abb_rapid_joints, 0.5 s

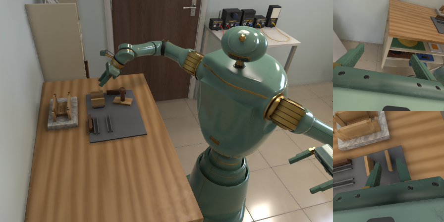R joints 133 111 -111 122 -146 86 16, 423 -573 974, 57 -30 -77, -46 -89 1, 35. L joints -45 30 97 140 -81 92 -62, 254 410 1063, 76 -44 -48, -51 -86 -2, 110. Torso joints 248. Base. Camera 978 507 1728, -55 -57 -62, -75 66 6
T_ROB_R: MoveAbsJ [133.3,111.1,-111.3,121.9,-145.7,85.7,16.0], vmax, fine, tool0;
T_ROB_R: g_MoveTo 35.4;
T_ROB_L: MoveAbsJ [-44.6,30.2,96.8,139.6,-81.5,92.3,-62.3], vmax, fine, tool0;
T_ROB_L: g_MoveTo 110.0;
Set_torso [248.3];
Set_base [0.0,0.0,0.0];

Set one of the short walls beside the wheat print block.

T_ROB_R: MoveAbsJ [134.3,112.7,-113.6,121.5,-144.6,82.6,14.4], vmax, fine, tool0;
T_ROB_L: MoveAbsJ [-44.6,30.3,97.1,139.6,-81.4,92.4,-62.2], vmax, fine, tool0;
Set_torso [247.2];
Set_base [0.0,0.1,0.0];
